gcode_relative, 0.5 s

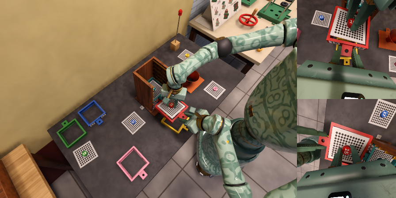R 524 23 180, -4 16 -99, 99 -9 -5, 26. L 454 73 160, 52 -38 -77, -59 -81 0, 31. Base. Camera 564 385 895, 10 -46 -88, -98 -19 -1

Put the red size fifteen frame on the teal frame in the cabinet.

T1 G91 G1 X-0.3 Y3.5 Z-13.4 A-8.6 B-1.3 C0.1 S12.9
T2 G91 G1 X0.0 Y0.0 Z0.0 A-0.1 B-0.2 C0.1 S15.6
